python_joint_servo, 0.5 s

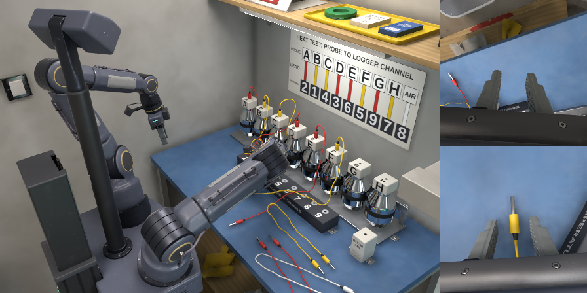R joints -5 75 27 61 -23 62 89, 532 77 43, -24 38 -89, 85 53 -1, 41. L joints 43 -21 29 127 -2 59 -41, 287 271 263, 16 -8 -98, 44 90 0, 31. Torso joints 512. Base. Camera -215 -931 1030, 44 72 -54, 83 -55 -5
right.servo_j([-0.080, 1.302, 0.479, 1.066, -0.401, 1.083, 1.562])
right.gripper.move(0.041)
left.servo_j([0.757, -0.372, 0.507, 2.223, -0.042, 1.021, -0.723])
left.gripper.move(0.031)
torso.move(0.512)
base.move(0.000, 0.000, 0.000)

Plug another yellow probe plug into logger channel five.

right.servo_j([-0.087, 1.337, 0.455, 1.061, -0.417, 1.046, 1.554])
right.gripper.move(0.025)
